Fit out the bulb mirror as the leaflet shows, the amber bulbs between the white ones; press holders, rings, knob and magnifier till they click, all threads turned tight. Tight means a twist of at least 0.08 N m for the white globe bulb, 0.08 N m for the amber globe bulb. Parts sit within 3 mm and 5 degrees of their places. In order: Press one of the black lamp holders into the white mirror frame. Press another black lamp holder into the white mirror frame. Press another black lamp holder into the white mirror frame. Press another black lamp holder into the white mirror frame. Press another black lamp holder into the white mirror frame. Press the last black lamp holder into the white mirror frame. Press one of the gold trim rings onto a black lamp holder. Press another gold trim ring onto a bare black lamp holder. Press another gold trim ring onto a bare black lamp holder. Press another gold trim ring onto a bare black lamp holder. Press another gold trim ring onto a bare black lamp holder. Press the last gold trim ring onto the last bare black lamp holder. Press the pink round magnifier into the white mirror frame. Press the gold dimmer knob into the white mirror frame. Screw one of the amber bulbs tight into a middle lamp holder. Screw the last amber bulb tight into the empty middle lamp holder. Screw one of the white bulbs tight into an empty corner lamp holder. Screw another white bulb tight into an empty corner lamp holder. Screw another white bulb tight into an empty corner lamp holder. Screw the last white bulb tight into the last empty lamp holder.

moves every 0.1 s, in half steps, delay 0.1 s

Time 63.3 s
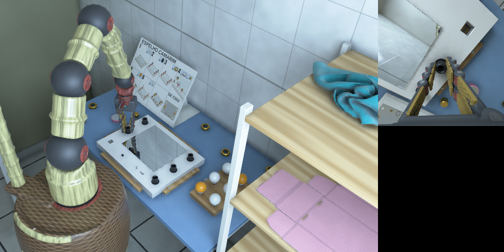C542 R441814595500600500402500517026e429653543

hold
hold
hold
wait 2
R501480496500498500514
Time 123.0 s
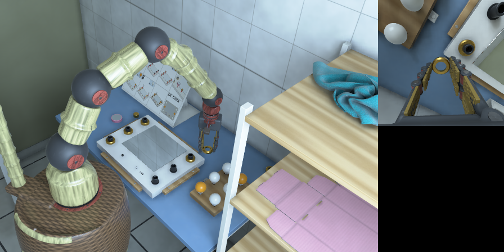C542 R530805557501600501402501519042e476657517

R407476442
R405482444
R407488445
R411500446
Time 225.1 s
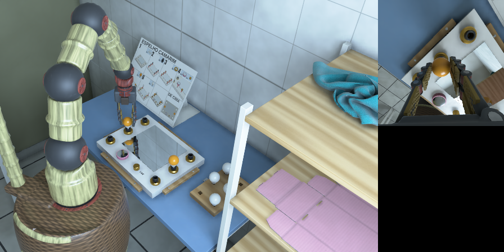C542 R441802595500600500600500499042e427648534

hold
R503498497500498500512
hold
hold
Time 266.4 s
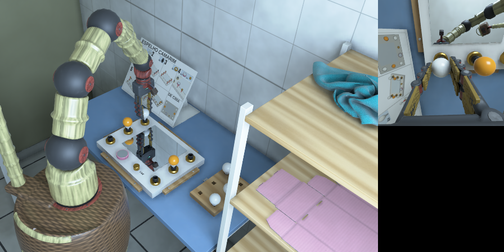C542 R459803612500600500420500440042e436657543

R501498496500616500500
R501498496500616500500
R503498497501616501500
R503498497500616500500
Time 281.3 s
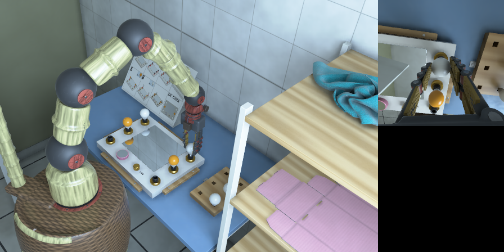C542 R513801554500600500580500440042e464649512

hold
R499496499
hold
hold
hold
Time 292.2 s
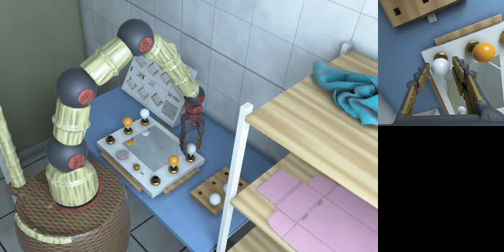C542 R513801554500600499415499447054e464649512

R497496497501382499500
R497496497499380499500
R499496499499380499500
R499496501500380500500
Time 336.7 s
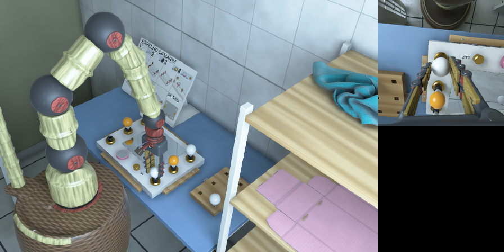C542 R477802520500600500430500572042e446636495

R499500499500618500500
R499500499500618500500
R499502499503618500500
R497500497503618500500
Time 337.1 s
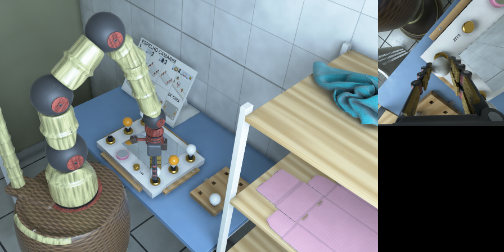C542 R477802520500600499511501599042e446636496

R499500499501618499500
R499500499500618500500
R499500499501618501500
R499500499503604500500
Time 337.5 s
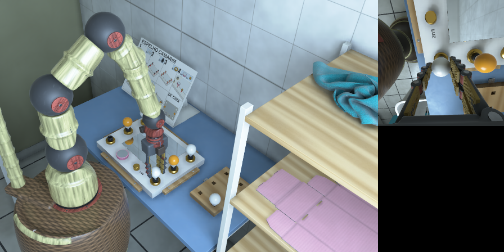C542 R477802520500600500589501545042e446636495

R499500499501580499500
R499500499500562500500
R499500499500556500500
R499500499500544500500
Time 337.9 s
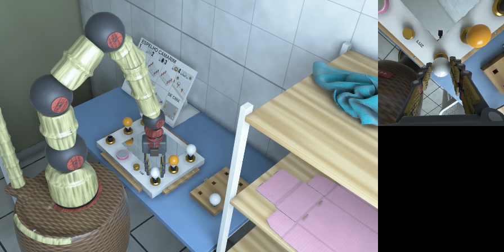C542 R477803520500600500600500500042e446636495

R499500499500522500500
hold
hold
R500500497500502500522
hold
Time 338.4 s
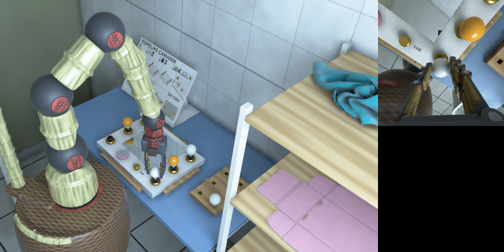C542 R477803520500600500599500485042e446637496

hold
hold
hold
R499496499
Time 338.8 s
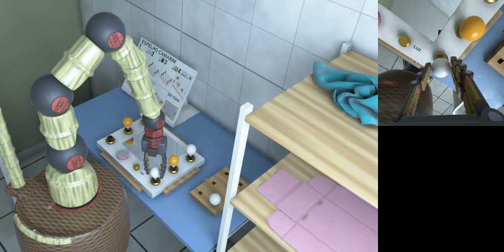C542 R477803520500600500599500485050e446637496

hold
hold
hold
hold
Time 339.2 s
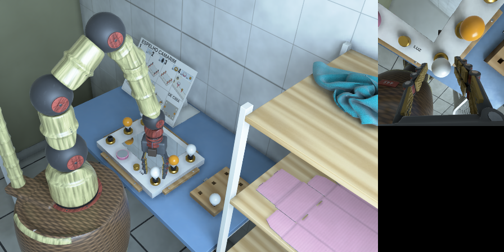C542 R477803520500600500599500485064e446637496

R499476499500486500500
R500454497500474500500
R508446494500470500500
R519452488500470500500
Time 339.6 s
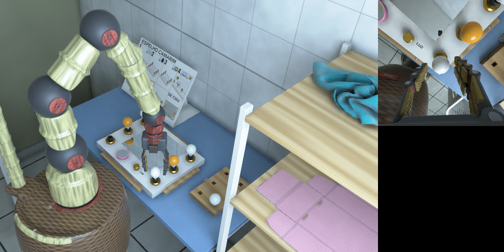C542 R477796519500600500600500500064e441632491

R551466476500470500500
R582478466500470500500
R599490457499470501500
R604496454497470500500
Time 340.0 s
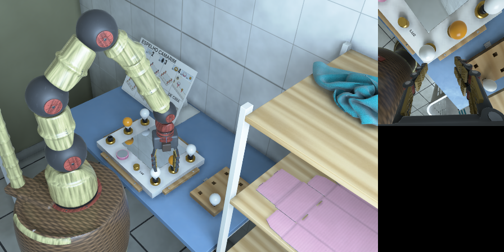C542 R490791514500600501598500520064e443631488

R604500454499470499500
R603502456499470499500
R601506454499470499500
R603508456498470496500
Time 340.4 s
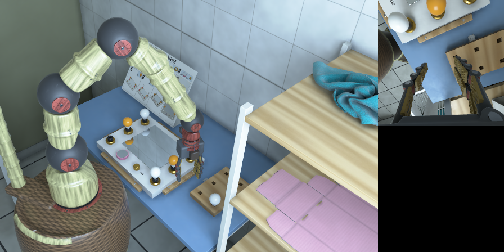C542 R512791505499600501591501541064e456635485

R599510457498470496500
R589512462497470497500
R566514469499470499500
R546514479500472497500
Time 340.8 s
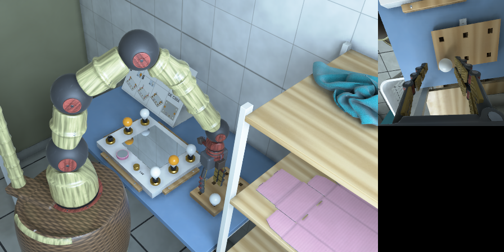C542 R533794496499600500579501561064e469641482

R521508489498482496500
hold
hold
hold
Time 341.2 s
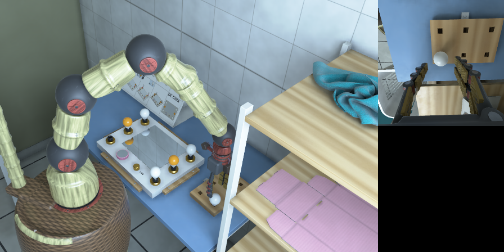C542 R537796494500600500572500569064e474644481

hold
R499522499
R497546500
R496554502
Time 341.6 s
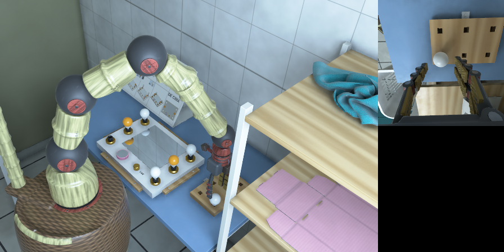C542 R537800494500600500572500569064e475645481

R497544500
R496536499
R497528497
R497514497
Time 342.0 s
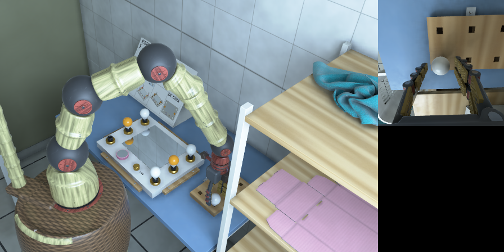C542 R537810494500600500572500569064e481651483

hold
R497496500
hold
hold
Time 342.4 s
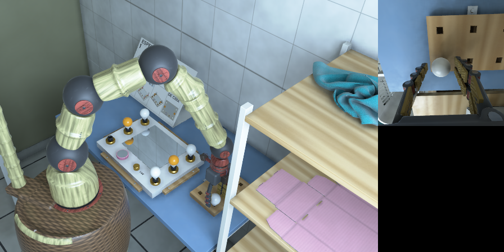C542 R537811494500600500572500569064e482653483

hold
R499496499500500500475
hold
hold
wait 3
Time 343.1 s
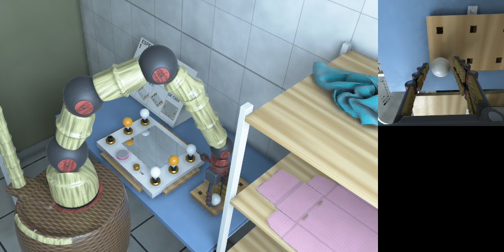C542 R537811494500600500572500569055e482653483

hold
hold
R496486499500494500500
R496466499500486500500
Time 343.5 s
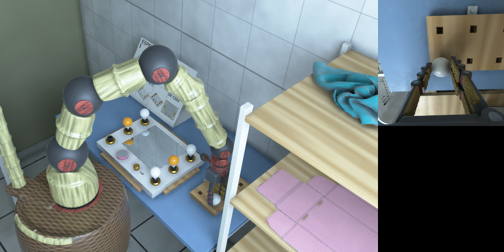C542 R537810494500600500571500570042e481652483

R492440503500480500500
R482422511500476500500
R464416524500476500500
R442422540501478501500
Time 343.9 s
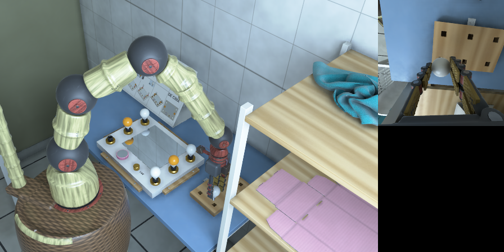C542 R533796497501600500559500581042e471643483

R426434552500478503500
R418448558500476503500
R415458561500476503500
R412466561501478501500
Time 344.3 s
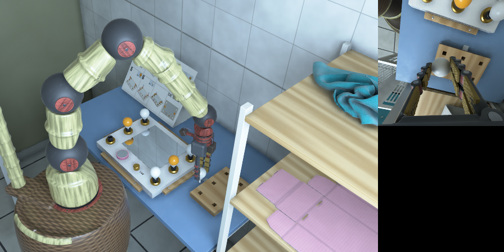C542 R517784509500600500544500590042e455634485

R411472562501478501500
R407476564501476501500
R407478564500476503500
R407482564500476503500
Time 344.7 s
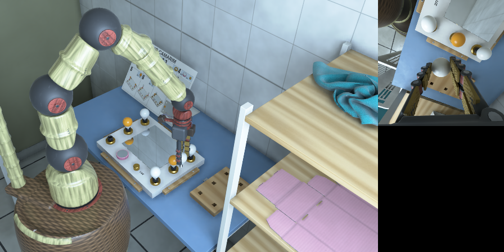C542 R498779523501600499528501596042e441629488

R408488565503478503500
R408490565503478503500
R408492565503476503500
R405496565502476504500
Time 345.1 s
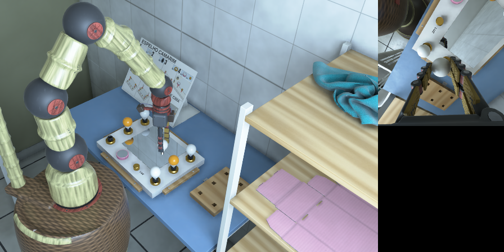C542 R481777535501600499513501599042e434627489

R405500565502478504500
R408500565503478503500
R408504565503476503500
R408506565503476503500
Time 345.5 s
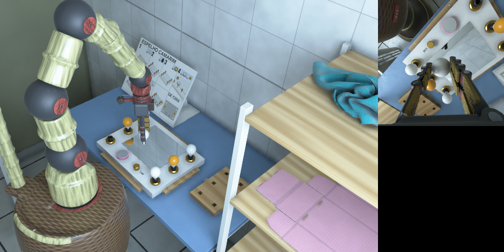C542 R461778550501600499495501600042e427627493

R408510565502476504500
R410516564502478504500
R411522562501478501500
R412526561501476501500
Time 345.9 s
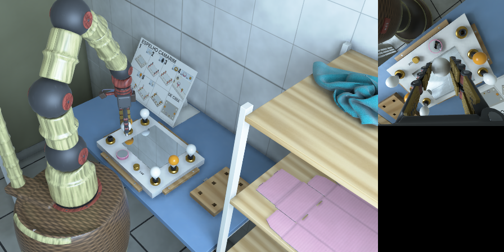C542 R442781564501600499478501598042e423629501

R416536556502476504500
R424548550502478504500
R445552537503478503500
R471548520503476503500
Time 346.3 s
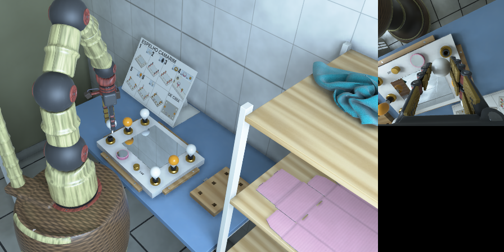C542 R424791577501600499460502591042e417636517

R490534508503482503500
R499514499501492501500
hold
hold
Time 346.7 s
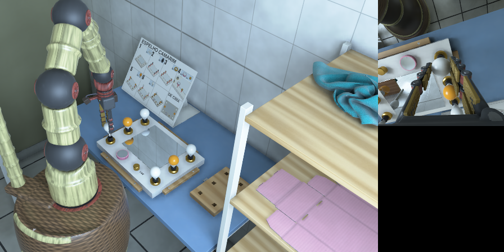C542 R423796578500600500452500588042e417639521

R500498497
hold
hold
R503498497
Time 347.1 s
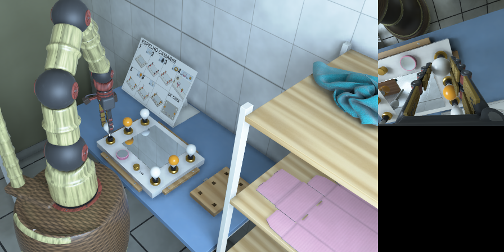C542 R423796578500600500452500588042e417639521

hold
hold
hold
R501500499
R500504497
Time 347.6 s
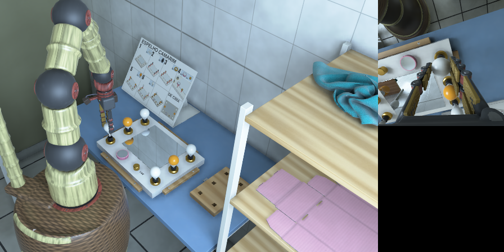C542 R423796578500600500452500588042e417639521

R501506496
R503506497
R501508499
R501508499
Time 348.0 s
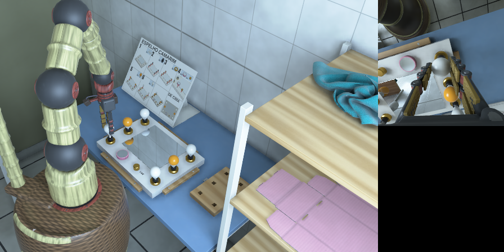C542 R423798578500600500452500588042e417640522

R501506499
R500506497
R500506497
R500506497
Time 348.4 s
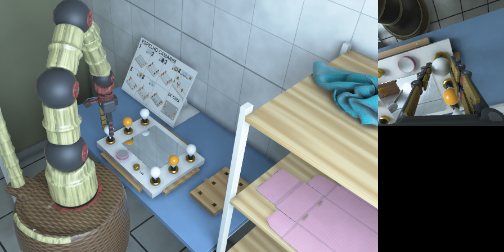C542 R423800578500600500452500588042e417641524

hold
hold
R501504496500542500500
R501504496500586500500
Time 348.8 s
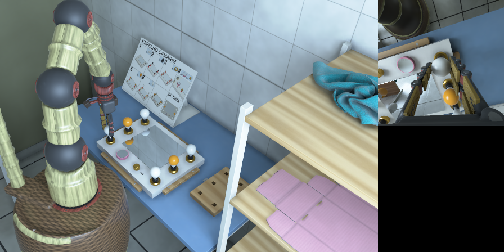C542 R423800578500600500455500589042e417641524

R501504496501604501500
R501504496501604501500
R501504496500604503500
R500504497499606501500
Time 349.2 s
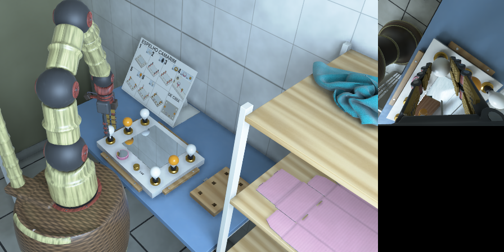C542 R423801578500600500529500596042e417641524

R501504496500606500500
R501504496500604500500
R501504496501606501500
R501504496501598501500
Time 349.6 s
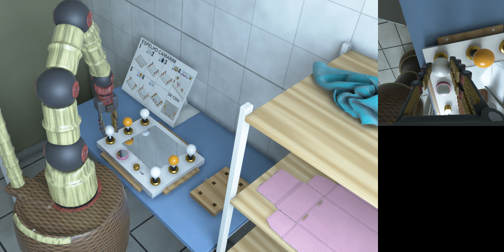C542 R423801578500600500592500539042e417641524

R501504496500562500500
hold
hold
hold
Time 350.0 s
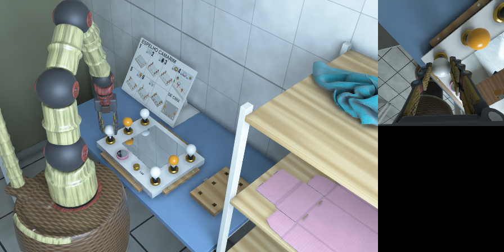C542 R423801578500600500599500513042e417641524

R501496499
hold
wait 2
R501498496501500499512
hold
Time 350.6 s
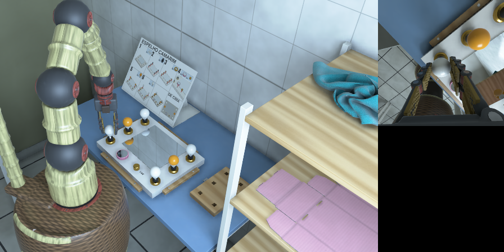C542 R423801578500600500599500513042e417641524

R501498496500500500500
hold
R501496499
hold
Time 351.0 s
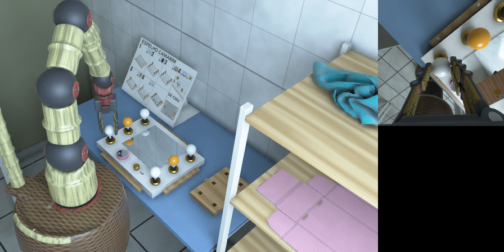C542 R423801578500600500599500513048e417641524

R500496497501498501500
R501500496500466500500
R501502496500418500500
R500502497500388500500
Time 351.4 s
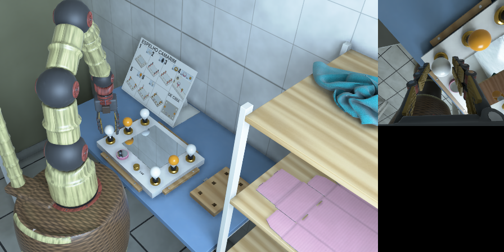C542 R423801578500600500597500522054e417641524

R500498497500382500500
R501496496500380500500
R503496497501380499500
R503496497501380499500
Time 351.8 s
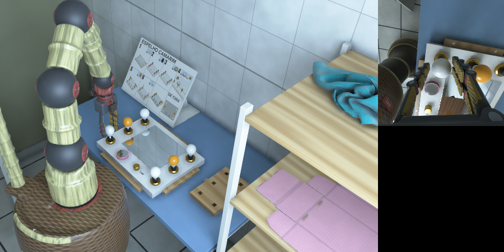C542 R423801578500600500536500593054e418642524

R500496497499380499500
R500496497499382499500
R501496499500382500500
R503496497500380500500
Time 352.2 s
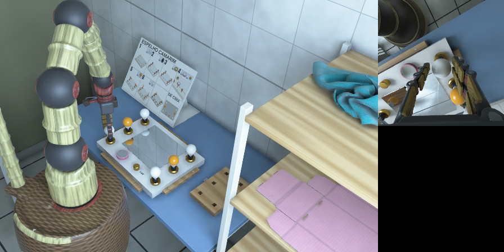C542 R423801578500600500460500592054e417642525

R503496497500380500500
R500496497501380499500
R500496497501382499500
R500498497500382500500
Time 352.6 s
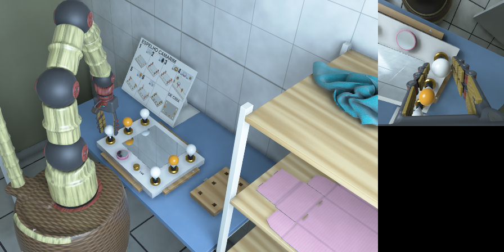C542 R423801578500600500401500515054e417642524

R501498499500380500500
R501496499501380499500
R503496497501380499500
R501496496500380497500
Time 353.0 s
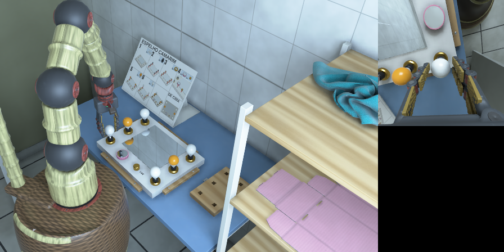C542 R423801578500600500420500441054e417642524

R500496497500382497500
R500496500500382500500
R501498499500380500500
R503498497500380500500
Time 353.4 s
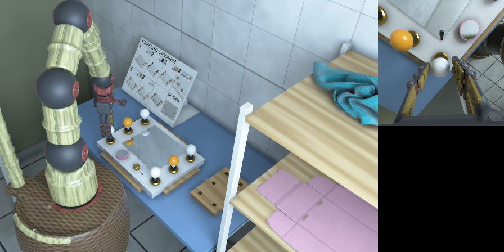C542 R423801578500600500496500400054e417642524

R501498496500380500500
R500496497501382499500
R500496497501382499500
R500496497500416500500
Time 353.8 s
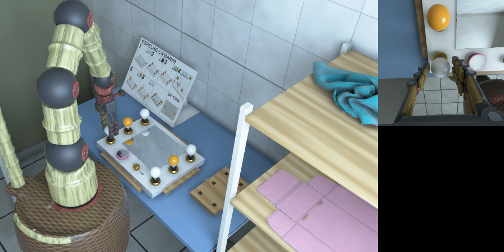C542 R423801578500600500576500435054e417642524

R501496499500464500500
hold
hold
hold
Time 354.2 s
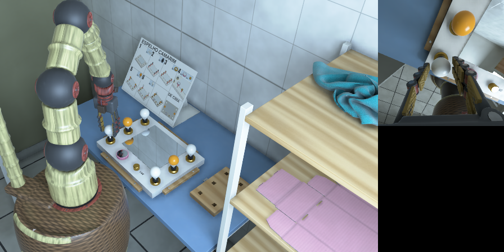C542 R423801578500600500595500467054e417642524

hold
hold
R501496496
hold
hold
R501496499500500500485
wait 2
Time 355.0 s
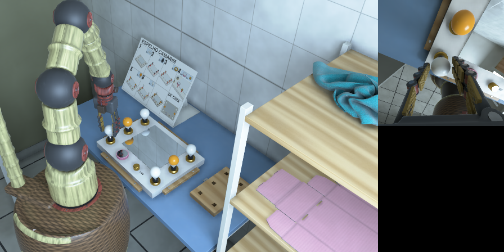C542 R423801578500600500595500467054e417642524

R500498497
hold
hold
R500498497500502500500
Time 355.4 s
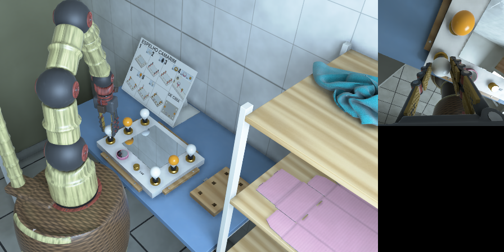C542 R423801578500600500595500467042e417642524

R500498497501536501500
R501500496501584501500
R501500496500612503500
R500500497500618503500
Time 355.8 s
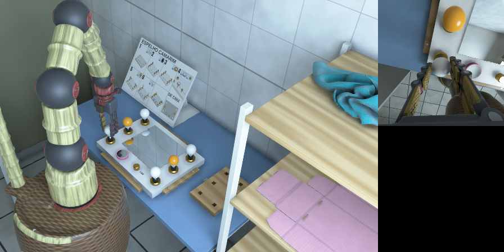C542 R423801578500600500581500441042e417641524

R501500499499620501500
R503500497500620500500
R501500496500620500500
R501500496501620501500
